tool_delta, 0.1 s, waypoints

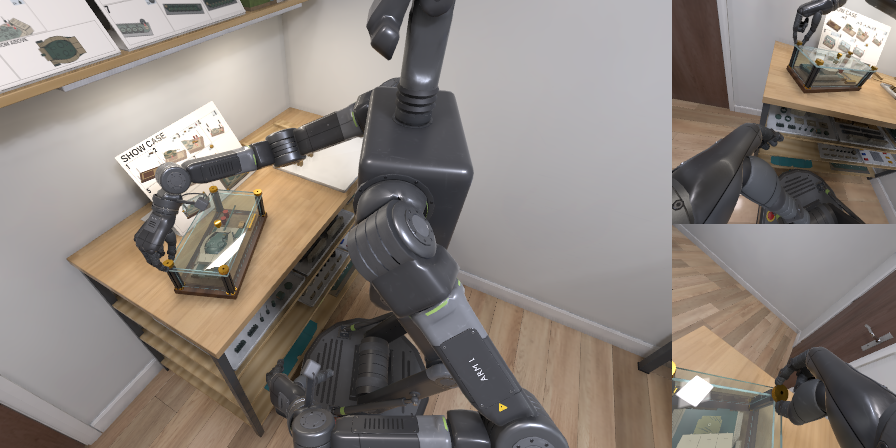R -430 676 546, -4 100 -3, -45 -4 -89, 8, tips 7 31 125, 24 62 125, 6 45 69, -10 42 62, -21 41 56. L -67 750 304, 31 66 69, 95 -21 -23, 96, tips 15 12 123, 21 -106 124, 4 -106 125, -13 -107 122, -28 -104 102. Base. Camera 804, 0 70 71, 100 -1 0

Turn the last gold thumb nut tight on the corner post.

R500500500500500501492t512516495i494487495r500500500l500500499 L500500500500500500500 B500500500
